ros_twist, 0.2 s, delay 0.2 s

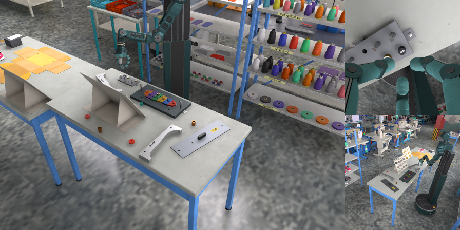R 119 -454 106, 0 -1 -100, -96 26 -1, 26, tips 0 -22 152, 18 11 152, -19 11 152. Base. Camera 2154 -346 1204, -78 10 -62, 14 99 -1

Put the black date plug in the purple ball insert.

twist: {linear: {x: 0.001, y: 0.009, z: -0.143}, angular: {x: 0.06, y: 0.03, z: 0.00}}
gripper: {position: 0.020}
thumb: {thumb_x: 0.000, thumb_y: 0.005, thumb_z: -0.001}
index: {index_x: -0.008, index_y: -0.001, index_z: -0.001}
middle: {middle_x: 0.007, middle_y: -0.006, middle_z: -0.001}
cmd_vel: {linear: {x: 0.000, y: 0.000}, angular: {z: 0.00}}
